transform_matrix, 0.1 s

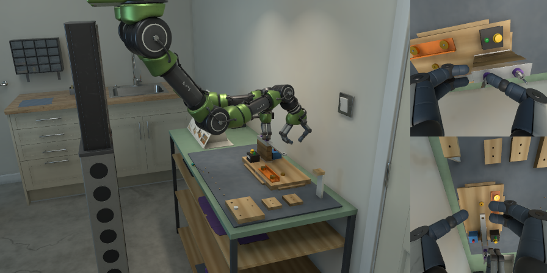R 699 -64 225, 0 0 -100, -100 0 0, 32, tips 0 -25 129, 12 24 130, -12 24 130. L 673 182 165, 0 0 -100, 26 97 0, 27, tips 0 21 128, 12 -23 130, -12 -23 130. Base. Camera -46 -1343 778, 24 91 -34, 96 -27 -3
right matrix: 0.002 -1.000 -0.001 0.699 -1.000 -0.002 0.001 -0.064 -0.001 0.001 -1.000 0.225; gripper: 0.032; thumb: 0.000 -0.025 0.129; index: 0.012 0.024 0.130; middle: -0.012 0.024 0.130
left matrix: -0.966 0.259 0.001 0.673 0.259 0.966 0.003 0.182 -0.001 0.003 -1.000 0.165; gripper: 0.027; thumb: 0.000 0.021 0.128; index: 0.012 -0.023 0.130; middle: -0.012 -0.023 0.130
base: 0.000 0.000 0.000

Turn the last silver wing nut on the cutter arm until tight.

right matrix: 0.002 -1.000 -0.002 0.699 -1.000 -0.002 -0.001 -0.064 0.001 0.002 -1.000 0.225; index: 0.012 0.024 0.131
left matrix: -0.966 0.259 0.001 0.686 0.259 0.966 0.001 0.191 -0.001 0.001 -1.000 0.164; gripper: 0.031; thumb: 0.000 0.026 0.130; middle: -0.012 -0.024 0.130
